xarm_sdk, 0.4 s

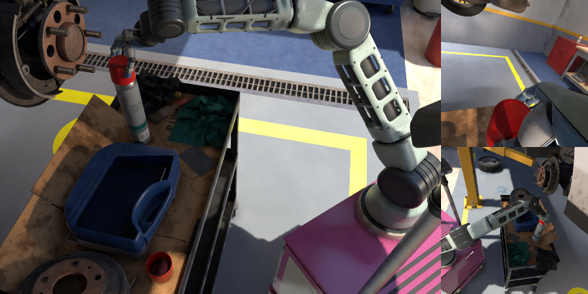R 810 504 1082, -5 43 -90, 99 12 0, 54, tips 14 7 105, 18 74 105, 3 74 105, -10 68 102, -23 69 92. Camera 20 681 1705, 54 -32 -78, -52 -85 -1
arm.set_servo_cartesian([810.3, 504.4, 1081.8, 179.9, -25.4, 97.1])
arm.set_gripper_position(574)
arm.move_thumb(13.5, 7.4, 104.6)
arm.move_index(17.9, 74.4, 105.2)
arm.move_middle(3.3, 74.3, 105.2)
arm.move_ring(-10.5, 68.3, 102.1)
arm.move_little(-23.2, 69.2, 92.0)

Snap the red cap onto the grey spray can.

arm.set_servo_cartesian([810.7, 503.8, 1066.0, 180.0, -25.4, 97.0])
arm.set_gripper_position(418)
arm.move_thumb(16.1, 46.4, 93.5)
arm.move_index(17.2, 50.7, 102.2)
arm.move_middle(4.0, 60.4, 103.2)
arm.move_ring(-10.4, 64.0, 101.2)
arm.move_little(-23.2, 68.9, 91.9)
